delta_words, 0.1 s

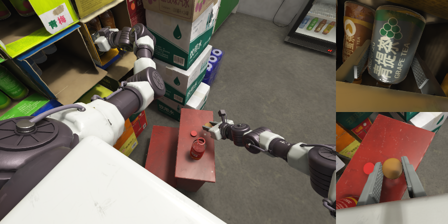R 202 742 419, -38 71 59, 84 0 54, 37. L -354 439 702, -87 27 42, -44 0 -90, 79. Camera 1297, 0 83 56, 100 0 0

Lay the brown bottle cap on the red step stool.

R right 0 close 9 L down 2 tipaway 0 close 6
